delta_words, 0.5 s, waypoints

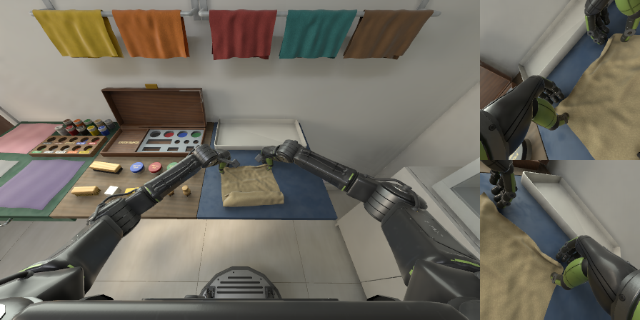R 126 589 486, 0 100 2, -27 -2 96, 32, tips 15 24 124, 21 70 125, 4 71 125, -13 71 122, -28 73 110. L -71 589 466, 0 100 3, -29 3 -96, 32, tips 15 -23 124, 21 -70 125, 4 -70 125, -13 -71 121, -28 -73 109. Base. Head 0 49. Camera 1404, 0 75 66, 100 0 0

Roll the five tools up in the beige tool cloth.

R near 1 tipaway 0 close 6t500503500i500497500m500496500r500496500l501496500 L left 1 down 5 near 1 tipaway 0 close 20t501485497i500508499m500506499r500507500l500507500 B500500500
